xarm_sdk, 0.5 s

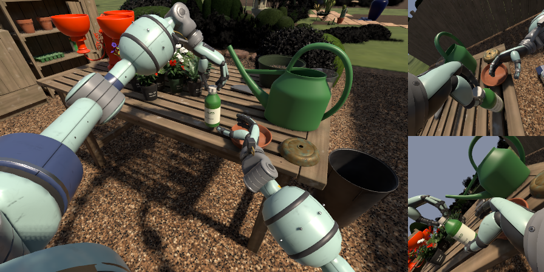R 602 216 852, 35 93 -7, 94 -35 4, 77, tips 15 1 125, 21 93 126, 4 94 125, -12 94 122. L 655 311 941, 1 0 -100, -44 90 -1, 24, tips 15 -27 124, 21 -66 125, 4 -67 125, -12 -62 122. Camera 122 43 1202, 68 39 -62, 49 -87 -1
right.set_servo_cartesian([602.4, 215.8, 852.4, 154.0, -85.4, 95.7])
right.set_gripper_position(685)
right.move_thumb(15.1, 0.9, 124.8)
right.move_index(21.0, 93.2, 125.8)
right.move_middle(4.1, 93.5, 125.5)
right.move_ring(-12.4, 94.3, 121.6)
left.set_servo_cartesian([654.8, 310.5, 941.2, -179.5, 0.3, -153.7])
left.set_gripper_position(216)
left.move_thumb(14.8, -27.2, 123.9)
left.move_index(21.3, -66.5, 125.5)
left.move_middle(4.2, -66.7, 125.4)
left.move_ring(-12.4, -62.1, 121.7)

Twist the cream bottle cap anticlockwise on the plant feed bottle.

right.set_servo_cartesian([602.3, 215.6, 852.6, 153.8, -85.4, 95.8])
right.set_gripper_position(688)
right.move_thumb(15.3, 0.6, 124.8)
right.move_index(21.0, 92.7, 125.8)
right.move_middle(4.0, 93.4, 125.5)
right.move_ring(-12.5, 94.1, 121.7)
left.set_servo_cartesian([634.3, 294.0, 914.8, -179.7, 0.1, -164.0])
left.set_gripper_position(83)
left.move_thumb(16.8, -44.2, 119.9)
left.move_index(20.4, -54.7, 122.2)
left.move_middle(4.5, -60.8, 123.4)
left.move_ring(-12.4, -62.0, 121.7)
